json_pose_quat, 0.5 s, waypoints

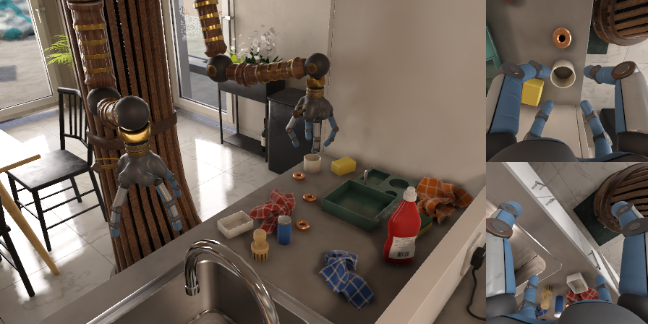R 450 -420 1039, 0 0 -100, 0 100 0, 195, tips 0 -110 179, 109 0 179, 0 109 179, -109 0 179. L 592 230 1019, -1 0 -100, -77 -64 1, 87, tips 0 54 179, 53 0 179, 0 -53 179, -53 0 179. Base. Camera 1223 -991 1686, -54 69 -48, 80 60 -3
{"right": {"position": [0.450, -0.420, 1.039], "rotation": [0.001, 0.000, -1.000, -0.001], "gripper": 0.195, "thumb": [0.000, -0.110, 0.179], "index": [0.109, 0.000, 0.179], "middle": [0.000, 0.109, 0.179], "ring": [-0.109, 0.000, 0.179]}, "left": {"position": [0.592, 0.230, 1.019], "rotation": [0.004, 0.905, -0.425, -0.006], "gripper": 0.087, "thumb": [0.000, 0.054, 0.179], "index": [0.053, 0.000, 0.179], "middle": [0.000, -0.053, 0.179], "ring": [-0.053, 0.000, 0.179]}, "base": [0.000, 0.000, 0.000]}

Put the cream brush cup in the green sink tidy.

{"left": {"position": [0.599, 0.227, 1.019], "rotation": [0.002, 0.905, -0.426, -0.001], "gripper": 0.088, "index": [0.054, 0.000, 0.178], "middle": [0.000, -0.054, 0.178], "ring": [-0.054, 0.000, 0.179]}}
